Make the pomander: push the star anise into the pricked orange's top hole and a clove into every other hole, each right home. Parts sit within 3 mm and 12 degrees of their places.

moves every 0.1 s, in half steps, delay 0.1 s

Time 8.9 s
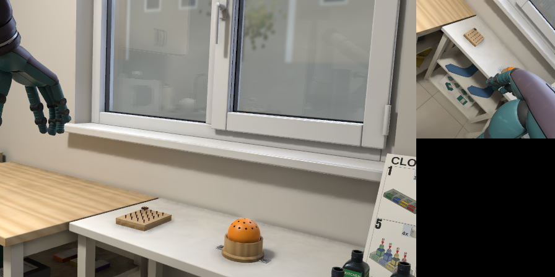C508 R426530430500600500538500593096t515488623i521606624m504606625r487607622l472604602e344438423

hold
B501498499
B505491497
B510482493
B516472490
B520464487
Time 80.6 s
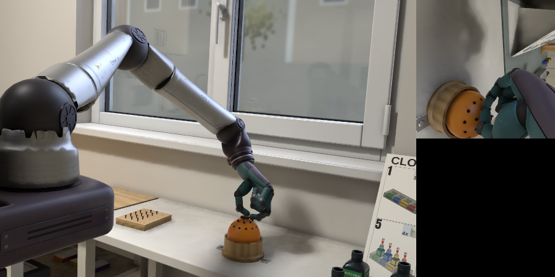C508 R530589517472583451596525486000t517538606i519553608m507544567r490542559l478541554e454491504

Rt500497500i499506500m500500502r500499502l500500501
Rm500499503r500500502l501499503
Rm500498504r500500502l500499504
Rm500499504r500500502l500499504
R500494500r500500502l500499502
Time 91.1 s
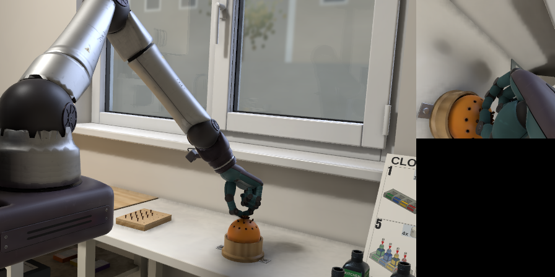C508 R528589518512594469584507553000t518537607i520552608m507544564r490543557l479541552e445472495

R493476512502500501500t500495500i500505500
R485468522t500498500i499506500m500499504r500498503l500499502
R465464543504498501500m500500506r500497504l500500503
R444468560506498500500i499503500m500500506r500497504l500499503
R419480575506498500500m500500506r500500505
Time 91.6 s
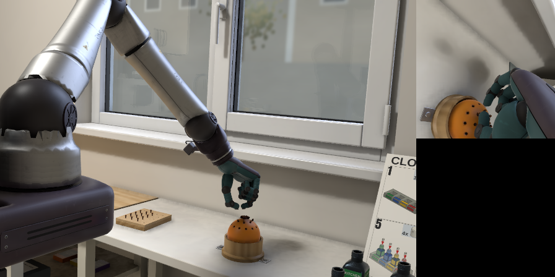C508 R524584523511595470584507554002t518534607i519559608m507544569r490540560l478541554e440468493

R405492584508498501500l500500502
R395504587508496503500r500501503l500500502
R393510586508496503500r500500502
R393516586508496501500r500500502l500500502
R392520584508496501500m500500501
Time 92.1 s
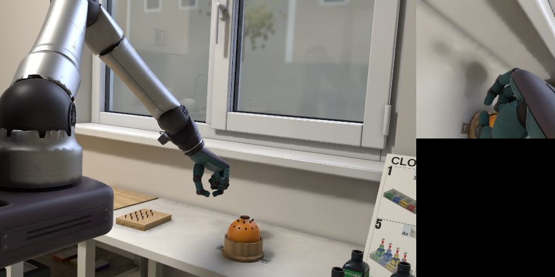C508 R503583541511596476583505556003t518534607i519560608m507543574r490540565l478540557e424472496

R392524584508496501500l500500501
R392526584508496501500
R395532583508498501500
R398538580508498503500l501499501
R410548569508498503500
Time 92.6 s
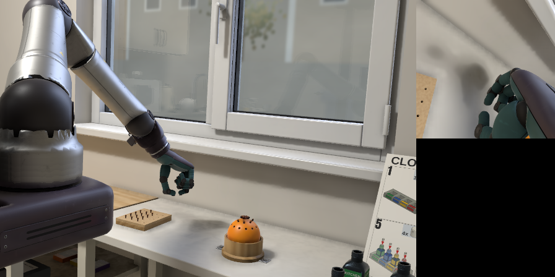C508 R482588558511598481582502558003t518534607i519560608m507543574r490540566l478540559e412479498

R425554558506496502500
R450554537506498500500
R471548521
R489530507
R497514501502498501500
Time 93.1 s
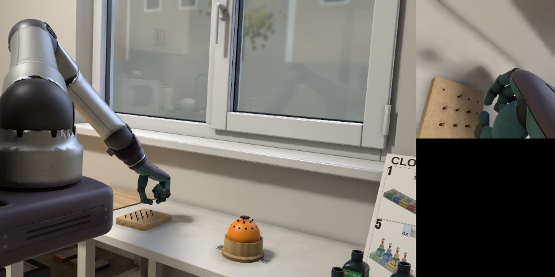C508 R467599570511598485581500559003t518534607i519560608m507543574r490540566l479539559e404491502

hold
hold
hold
R501508496
R501516496
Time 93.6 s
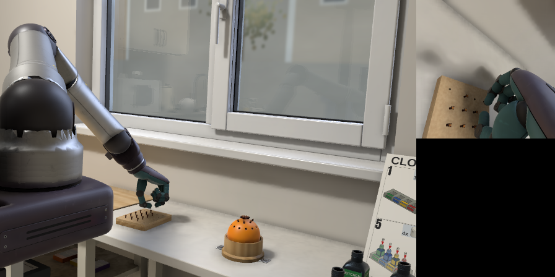C508 R467601571511598486580500560003t518534607i519560608m507543574r490540566l479539559e404493502

R501522496
R501518498
R499512497
R499508497
hold
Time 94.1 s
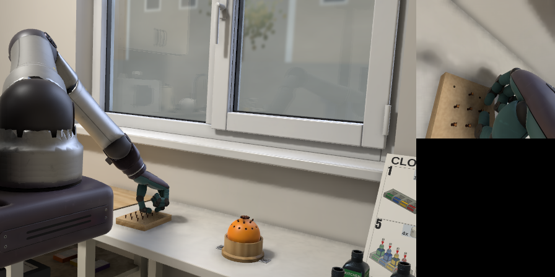C508 R467605571511598486580500560003t518534607i519560608m507543574r490540566l479539559e404495503

R501500498
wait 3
Rt500505500i500495500
hold
Ri500495500
Ri501495500
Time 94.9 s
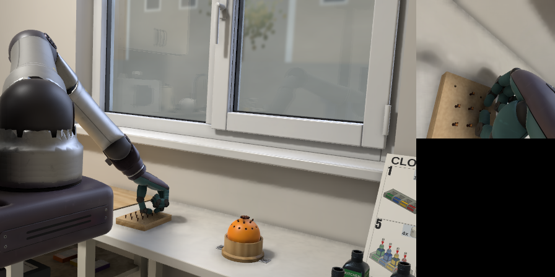C508 R467606571511598486580500560000t518537607i519556608m507543574r490540566l479539559e404496503

hold
Rt500498500i500499500
Rt500501498i500498498m500500499r500500499
Rt500503497i500497497m500500497r500500497l500500497
Rt500505498i501496498
